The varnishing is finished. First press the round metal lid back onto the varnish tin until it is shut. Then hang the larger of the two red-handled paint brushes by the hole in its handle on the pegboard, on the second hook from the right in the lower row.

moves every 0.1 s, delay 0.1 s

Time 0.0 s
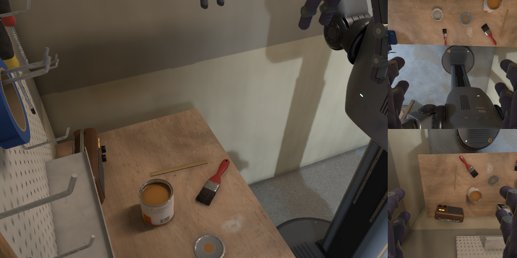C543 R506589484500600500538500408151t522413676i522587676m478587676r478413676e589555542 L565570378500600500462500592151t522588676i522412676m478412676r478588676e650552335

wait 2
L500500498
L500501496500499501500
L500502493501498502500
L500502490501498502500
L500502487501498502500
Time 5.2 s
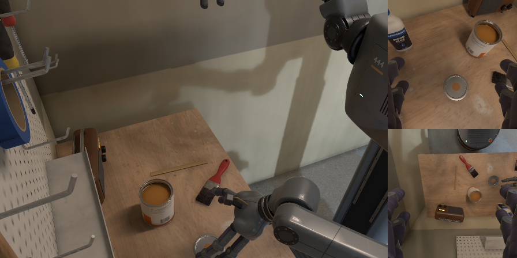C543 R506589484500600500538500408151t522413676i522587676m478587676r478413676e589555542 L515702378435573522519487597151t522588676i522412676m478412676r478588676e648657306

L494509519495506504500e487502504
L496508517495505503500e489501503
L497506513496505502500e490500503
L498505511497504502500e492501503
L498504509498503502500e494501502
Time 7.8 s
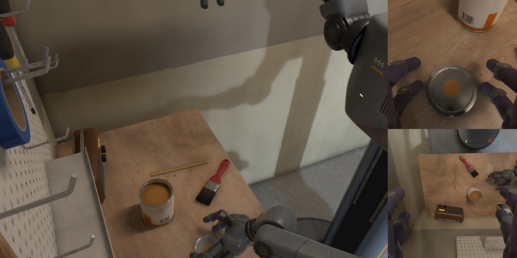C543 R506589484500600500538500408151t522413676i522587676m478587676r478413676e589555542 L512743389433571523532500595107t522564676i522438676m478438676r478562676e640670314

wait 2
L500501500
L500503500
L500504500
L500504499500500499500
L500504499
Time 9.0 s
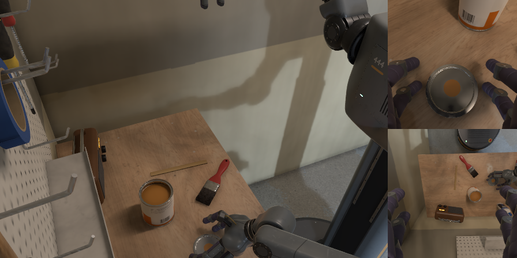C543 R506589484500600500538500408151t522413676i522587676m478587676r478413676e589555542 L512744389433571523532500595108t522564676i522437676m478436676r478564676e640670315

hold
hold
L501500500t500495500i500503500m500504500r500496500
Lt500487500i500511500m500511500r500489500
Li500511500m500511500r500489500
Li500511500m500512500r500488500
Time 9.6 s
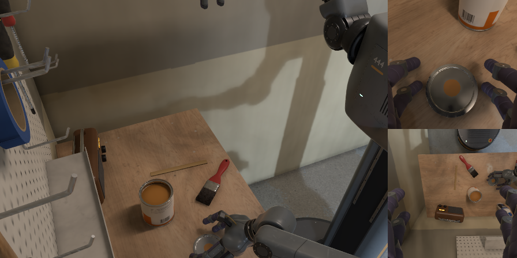C543 R506589484500600500538500408151t522413676i522587676m478587676r478413676e589555542 L512744389433571523532500595099t522558676i522440676m478440676r478561676e640670315

Lt500497500i500510500m500511500r500489500
Lt500498500i500505500m500505500r500495500
Lt500496500i500505500m500501500r500495500
Lt500496500m500500499r500499500
Lt500500499i500501500m500501500
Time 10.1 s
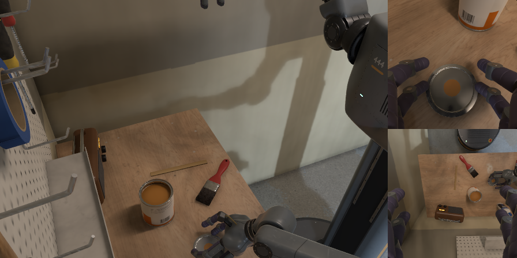C543 R506589484500600500538500408151t522413676i522587676m478587676r478413676e589555542 L512744389433571523532500595076t522548676i522453676m478449676r478550676e640670315

Lt500497499i500506499m500508499r500493499
Lt500491499i500515498m500517499r500484498
Lt500484498i500524495m500526496r500474496
Li500519496m500527496
Lt500506501i500488502m500507500r500494500
Lm500508500r500493500
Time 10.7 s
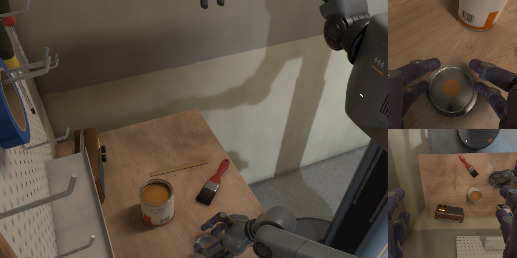C543 R506589484500600500538500408151t522413676i522587676m478587676r478413676e589555542 L512744389433571523532500595040t522534674i522475672m478449676r478550676e640670315

Lm500509500r500492500
Lm500511500r500491500
Lm500512500r500490500
Lm500513499r500489499
Lm500514499r500488499
Lr500487499
Lm500515499r500485499
Lm500517498r500484498
L500500500
L500495500m500519498r500482498
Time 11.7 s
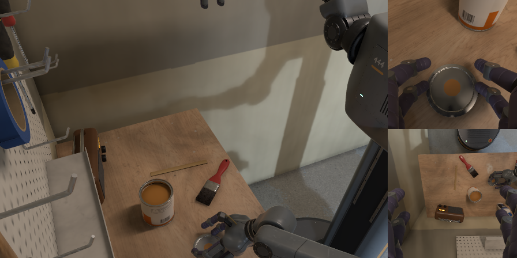C543 R506589484500600500538500408151t522413676i522587676m478587676r478413676e589555542 L512744389433571523532500595070t522545676i522456676m478449676r478550676e640670315

L499488500m500520498
L496478503m500521497r500480497
L494471507r500479497
L491465511m500522497
L487461514500499500500m500523496r500477496
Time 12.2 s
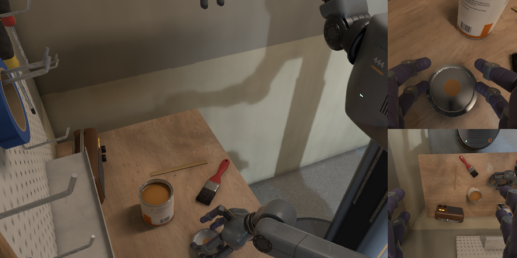C543 R506589484500600500538500408151t522413676i522587676m478587676r478413676e589555542 L511736390433571523532500595070t522545676i522456676m478450676r478550676e639668314

L485461515m500524496r500476496
L484463518500499500500m500525496
L481467520500498500500m500526495r500474495
L479471523m500527495
L475479527500498500500m500528495r500472495
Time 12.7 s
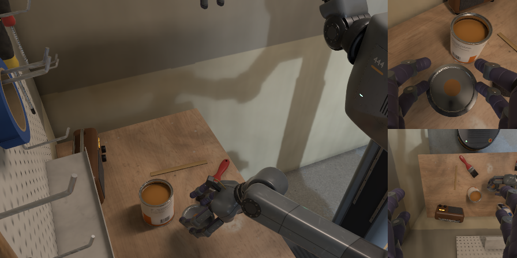C543 R506589484500600500538500408151t522413676i522587676m478587676r478413676e589555542 L502716399433571521530500595070t522545676i522456676m478450676r478550676e628666317

L473487529500498500500m500529494r500472494
L476493527500498500500m500530494r500471494
L480497522500498500500m500531493r500470493
L486500515m500532493r500469493
L492500509m500533493r500468493
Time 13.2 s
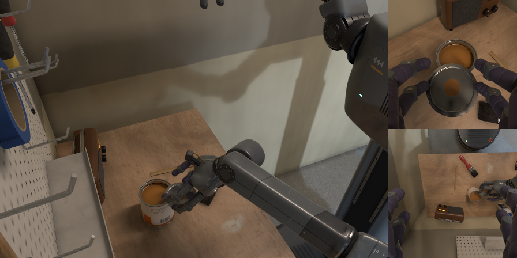C543 R505589484500600500538500408151t522413676i522587676m478587676r478413676e589555542 L489709413432571519527500596070t522545676i522456676m478450676r478550676e612667328

L497499504m500534492r500467492
Lr500466492
L500500500m500535492r500465492
Lm500536491r500464491
L498500500m500537491r500463491
L490500503m500538490r500462491
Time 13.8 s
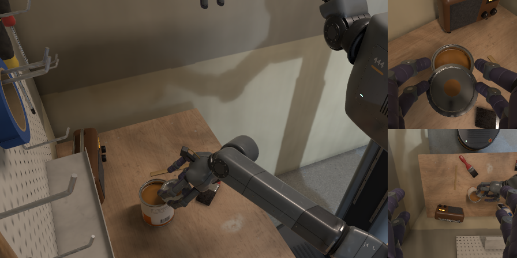C543 R506589484500600500538500408151t522413676i522587676m478587676r478413676e589555542 L487709416432571519527500596070t522545676i522456676m478450676r478551676e609668331

L482500505500499501500m500539490r500461490
L478501507m500540489r500460490
L477501507r500459489
L477502506m500541489r500458489
L479504505
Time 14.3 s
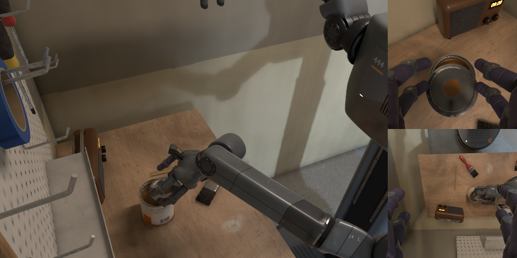C543 R506589484500600500538500408151t522413676i522587676m478587676r478413676e589555542 L477709419432571518526500597070t522545676i522456676m478450676r478551676e603667337

L486506504m500542489r500457489
L493507502r500456489
L498507500m500543488r500456488
L500505500m500544488r500455488
L501502500r500454488
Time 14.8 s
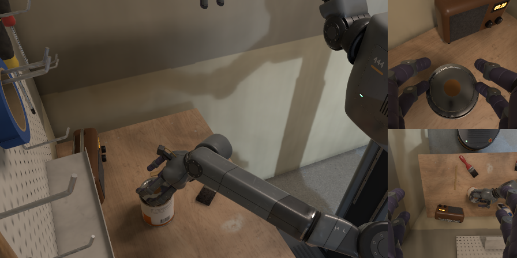C543 R506589484500600500538500408151t522413676i522587676m478587676r478413676e589555542 L470713420432571518526500597070t522545676i522456676m478450676r478550676e599667342

Lm500545488
Lr500453488
Lm500546487r500453487
L500500500
L500502500m500547487
L500504500
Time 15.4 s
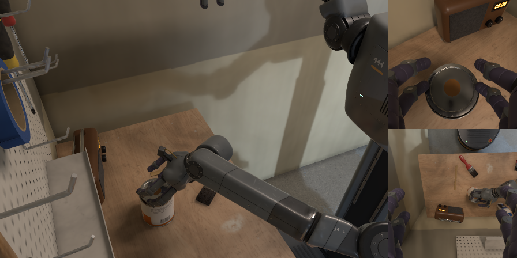C543 R506589484500600500538500408151t522413676i522587676m478587676r478413676e589555542 L471713420431571518526500597070t522545676i522456676m478450676r478551676e599667342

L500505500
L500505500
L500507500
L500510499
L500512499
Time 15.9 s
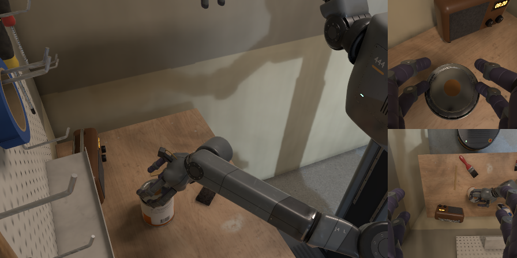C543 R506589484500600500538500408151t522413676i522587676m478587676r478413676e589555542 L471714421431570518526500597070t522545676i522456676m478450676r478550676e599668342

L500514499
L500516499
L500518499
L500521499
L500523499
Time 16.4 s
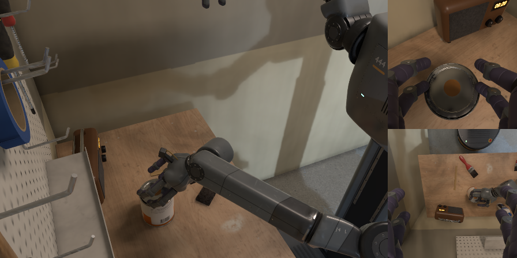C543 R507588484500600500538500408151t522413676i522587676m478587676r478413676e589555542 L471715421430569519526500597070t522545676i522456676m478449676r478550676e599668342

L497502500500500500500
L498502499500500499500
hold
hold
hold
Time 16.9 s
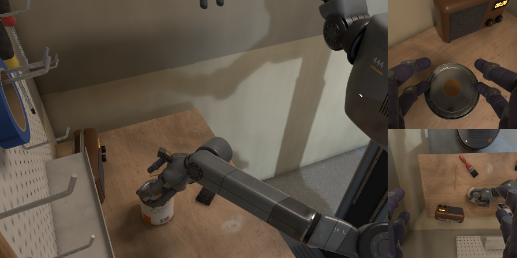C543 R506589484500600500538500407151t522413676i522587676m478587676r478413676e589555542 L470715421431570519526500597070t522545676i522456676m478450676r478550676e599668342

hold
L500502499500499499500t500498500i500502500m500542490r500458490
Lt500492500i500508500m500490500r500510500
hold
L501502499
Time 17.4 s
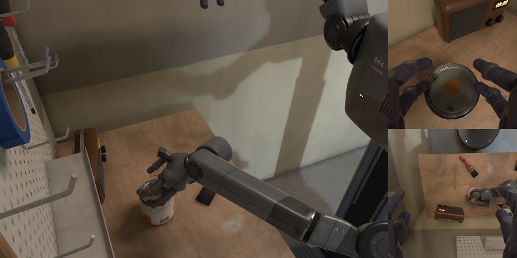C543 R506589484500600500538500408151t522413676i522587676m478587676r478413676e589555542 L470715421431570518526500597062t522540676i522459676m478449676r478551676e599667342

Lm500490500r500510500
Lm500492499r500510499
Lm500496500r500507499
Lm500499500r500501500
Lr500497500
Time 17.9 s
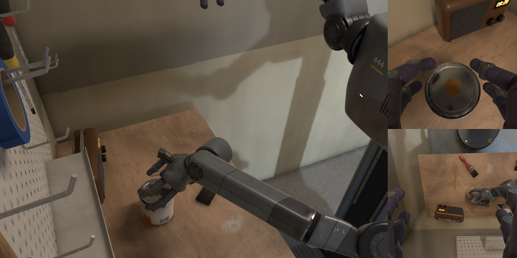C543 R506589484500600500538500408151t522413676i522587676m478587676r478413676e589555542 L471715420431570518525500597055t522537676i522463676m478436676r478564676e599668342

Lm500502500
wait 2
L508492498500501500500m500507500r500491500
L518484495500503499500m500511500r500487500
L530482491499507497500m500511500r500487500
L539486490498513495500m500511500r500488500
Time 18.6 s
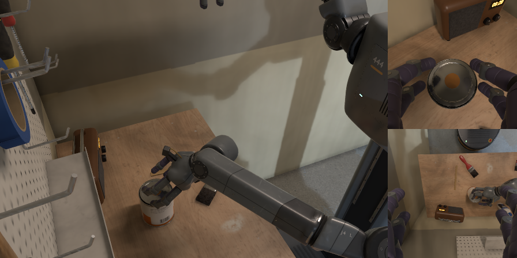C543 R505589484500600500538500408151t522413676i522587676m478587676r478413676e589555542 L476711419433571520528500596054t522537676i522463676m478445676r478554676e601667339

L542492496497518492500m500511500r500488500
L540498504496522490500m500512500r500488500
L532504515495524490500t500499499i500502499m500501499r500499500
L524508524494525491500t500494499i500509498m500506499r500494499
L520510530493525491500t500500501i500500499m500501500r500499500
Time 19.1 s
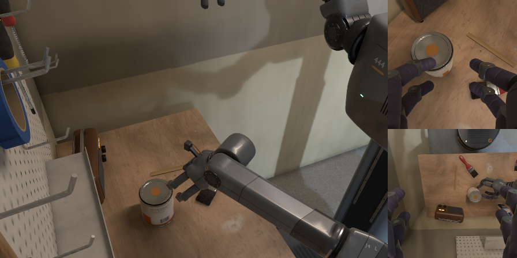C543 R506589483500600500538500408151t522413676i522587676m478587676r478413676e589555542 L497709422454582535561501579053t522536675i522464676m478457676r478541676e608663328

L519511531492525491500t500497500i500504499m500508499r500492499
L519511530491525493500t500504500i500495501m500504500r500499500
L519511530491524494500r500499501
L520511531491524495500t500503500
L520511532490524496500
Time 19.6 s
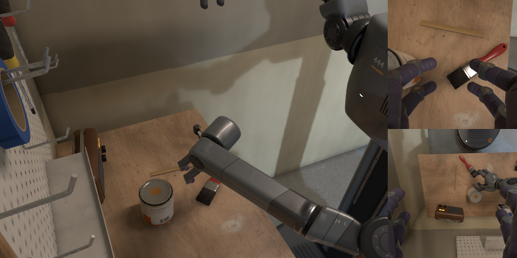C543 R506589484500600500538500408151t522413676i522587676m478587676r478413676e589555542 L508716438483592536590500543053t522537675i522464676m478463675r478537676e597660339

L519511532489524497500e480496532
L519511532489524497500
L520511532489524498500
L520510531489524500500
L520511531490523501500
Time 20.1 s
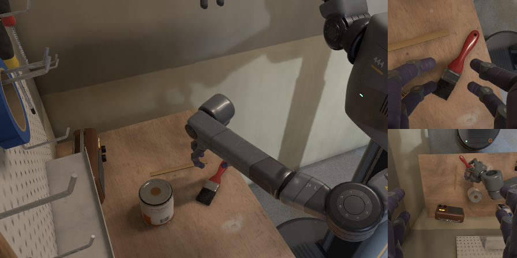C543 R506589484500600500538500408151t522413676i522587676m478587676r478413676e589555542 L520722455501598519600500497054t522537676i522463676m478463676r478537676e586657357

L520511531490523502500
L518509528491521503500
L516508524492518503500
L512506517495513502500
L507504510497508501500
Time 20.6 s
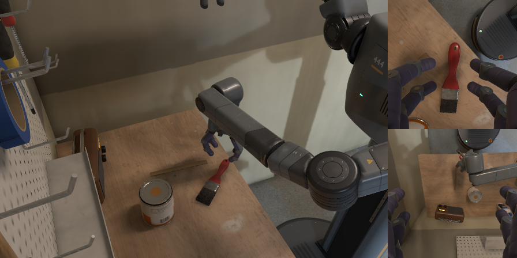C543 R506589484500600500538500408151t522413676i522587676m478587676r478413676e589555542 L530728470501600502591500459054t522537676i522463676m478463676r478537676e579653374

L503502504
L501500501500501500500
hold
hold
L498515495t500497500i500504500m500503500r500496499
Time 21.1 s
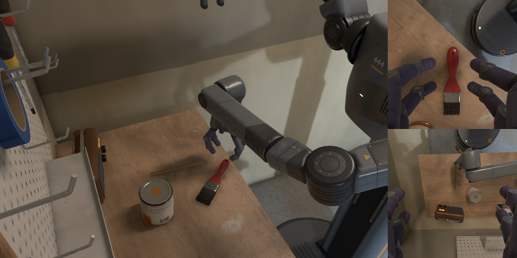C543 R506589484500600500538500408151t522413676i522587676m478587676r478413676e589555542 L531728471500600500589500455054t522537676i522463676m478463676r478537676e579652377

L496530491t500496500m500504500
L496537490500499501500t500500501i500501500m500500501r500499499
L497535492t500496499i500507499m500507499r500492499e506515501
L498526495t500498500i500501500m500502500r500499500e505513502
L500517498500500500500t500495499i500507499m500507499r500494499
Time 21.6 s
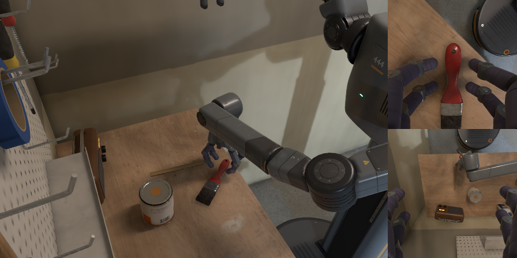C543 R506589484500600500538500408151t522413676i522587676m478587676r478413676e589555542 L529744467500600500589500455046t522534675i522469675m478468676r478531675e581658377

L501510500t500500501i500498501m500499501r500502501
L500506500
L500503500
hold
Li500497500m500497500r500502500
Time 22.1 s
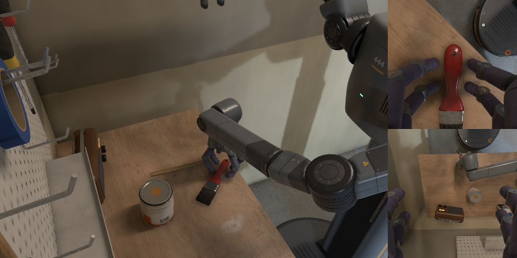C543 R506589484500600500538500408151t522413676i522587676m478587676r478413676e589555542 L529748467500600500589500455043t522532676i522470676m478469676r478531676e582660378

Li500497500
Lt500496500i500503500m500503500r500497500
Lt500495500
Lr500496500
Lt500494500i500505500m500505500r500496500
Lt500495500m500505500r500496500
Lt500494500i500505500r500496500
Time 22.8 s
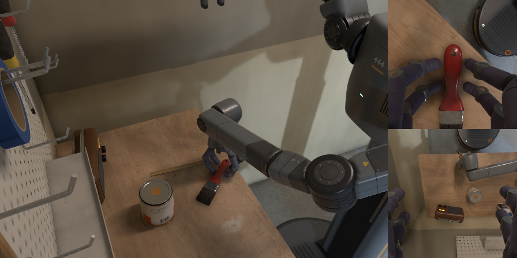C543 R506589484500600500538500408151t522413676i522587676m478587676r478413676e589555542 L529748467500600500589500455036t522528676i522472676m478472676r478528676e582660378

Lt500494499i500504500m500505500r500496500
Li500504500m500505500r500496500
Lt500499499i500499500r500496500
Li500499500m500505500r500496500
Lm500505500r500496500
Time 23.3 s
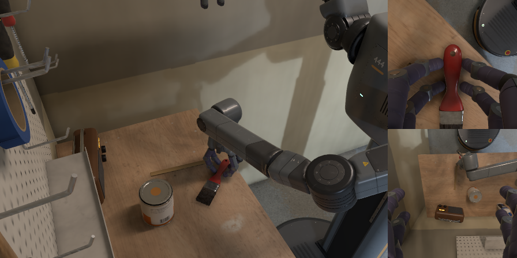C543 R506589484500600500538500408151t522413676i522587676m478587676r478413676e589555542 L529748467500600500589500455028t522523676i522476676m478479676r478522676e582660378

Lt500501500r500496500
Lm500499500r500499500
Lt500494498i500510497m500509497r500491497
Lt500486495i500520493m500520492r500481492
Lt500481493i500527489m500527488r500474488
